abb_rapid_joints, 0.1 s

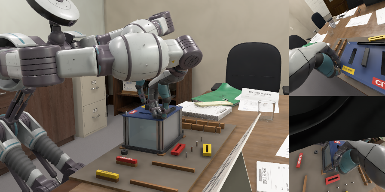R joints 131 35 -91 82 130 -99 -98, 727 -114 915, 0 0 -100, -86 52 0, 18, tips 21 38 153, 34 76 155, 9 77 154. L joints 148 33 -103 131 80 -107 141, 587 77 915, 0 0 -100, -68 -73 0, 17, tips 21 -39 154, 34 -76 155, 9 -77 155. Torso joints 274. Base. Camera 1177 -1154 1223, -43 88 -21, 90 44 -1
T_ROB_R: MoveAbsJ [131.3,34.9,-90.7,82.3,130.2,-98.8,-97.7], vmax, fine, tool0;
T_ROB_R: g_MoveTo 17.7;
T_ROB_R: Set_thumb [21.2,38.4,153.4];
T_ROB_R: Set_index [33.7,76.1,155.1];
T_ROB_R: Set_middle [9.2,76.9,154.3];
T_ROB_L: MoveAbsJ [147.8,32.7,-103.5,131.3,79.9,-106.5,141.1], vmax, fine, tool0;
T_ROB_L: g_MoveTo 17.4;
T_ROB_L: Set_thumb [21.3,-38.6,153.8];
T_ROB_L: Set_index [34.1,-76.3,154.9];
T_ROB_L: Set_middle [8.8,-76.6,154.9];
Set_torso [274.5];
Set_base [0.0,0.0,0.0];

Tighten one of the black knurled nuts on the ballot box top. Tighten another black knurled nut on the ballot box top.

T_ROB_R: MoveAbsJ [131.2,35.1,-90.7,82.4,130.2,-98.3,-96.9], vmax, fine, tool0;
T_ROB_R: g_MoveTo 15.4;
T_ROB_R: Set_thumb [21.2,37.4,152.4];
T_ROB_R: Set_index [33.7,74.1,154.1];
T_ROB_R: Set_middle [9.2,75.4,154.1];
T_ROB_L: MoveAbsJ [147.8,32.9,-103.5,131.5,79.4,-106.2,140.1], vmax, fine, tool0;
T_ROB_L: g_MoveTo 1.7;
T_ROB_L: Set_thumb [21.3,-40.6,152.8];
T_ROB_L: Set_index [34.1,-75.3,153.9];
T_ROB_L: Set_middle [8.8,-75.6,153.9];
Set_base [-0.2,0.0,0.0];
